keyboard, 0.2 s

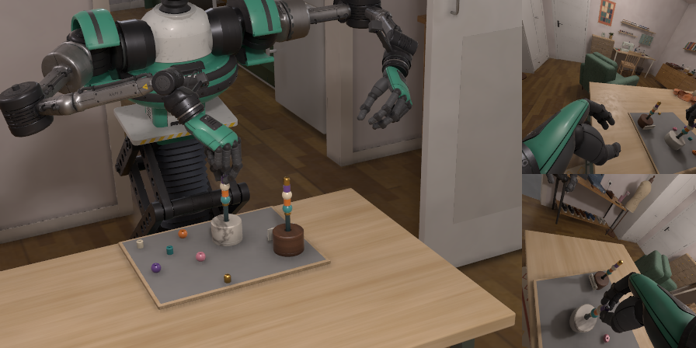R -107 728 1613, 0 100 0, 90 0 -44, 6, tips 15 35 125, 24 57 125, 7 55 125, -10 42 60, -21 40 55. L 207 682 1785, -67 64 -36, -48 -1 88, 31, tips 15 -24 125, 24 -70 125, 6 -70 125, -10 -40 66, -21 -39 60. Base. Camera 884, -2 41 91, 100 4 0

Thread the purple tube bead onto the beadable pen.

R> x6 thumb 0 -1 0 L> x1
